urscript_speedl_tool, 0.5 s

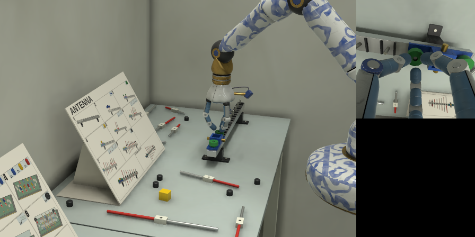R 148 610 1689, 0 100 0, -59 0 -80, 17, tips 0 -16 146, 15 9 147, -15 9 147. Base. Camera 713, 1 33 94, 100 -2 0

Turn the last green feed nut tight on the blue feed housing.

speedl(in_tool([0.001, -0.002, -0.001, 0.00, 0.02, -1.98]), a=5)
rq_move(223)
set_thumb([0.000, 0.000, 0.000])
set_index([0.000, 0.000, 0.000])
set_middle([0.000, 0.000, 0.000])
set_base([0.000, 0.000, 0.000])
